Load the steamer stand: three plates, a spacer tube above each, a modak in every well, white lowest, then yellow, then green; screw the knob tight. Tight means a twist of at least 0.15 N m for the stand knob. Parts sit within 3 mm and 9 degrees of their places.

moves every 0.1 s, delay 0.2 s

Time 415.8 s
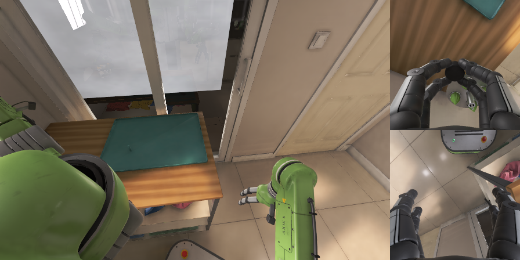C545 R563648294500600500409500542126t518426647i518574647m482574647r482426647e551614223 L335608343500600500560500420010t519512645i518487645m482487645r482512645e395573304 E525546

L479488461500482500500i502519491m502518492r502483493
Re500501500 L479489463500482500500i502519491m502518492r502483493e489479481
L479489465500483500500i502519491m502518492r502483493
L480489470500486501500i502519491m502517492r502483492
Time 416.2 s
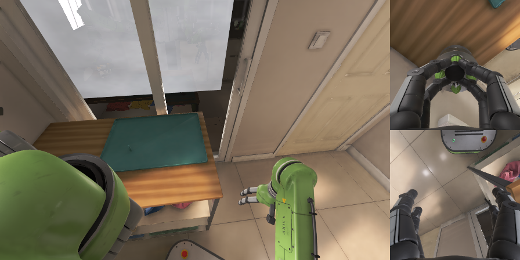C545 R563648294500600500409500542126t518426647i518574647m482574647r482426647e551614223 L325603327500600500580500440010t519512645i518487645m482487645r482512645e390568296 E525546

L484492478500491501500i502519491m502517492r502483492
L490494487500495501500i502519491m502517492r502483492
Li502519491m502517492r502483492
Li502519492m502517492r502483493
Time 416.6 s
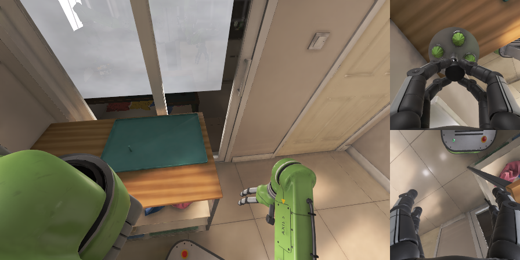C545 R563649294500600500409500542126t518426647i518574647m482574647r482426647e551615224 L316600315500600500590500457010t519513645i518487645m482487645r482512645e385562289 E525546

Li502519492m502517492r502483493
Li502519491m502517492r503483492
Li502519491m503517492r503483492
Li503519491m503517492r503483492
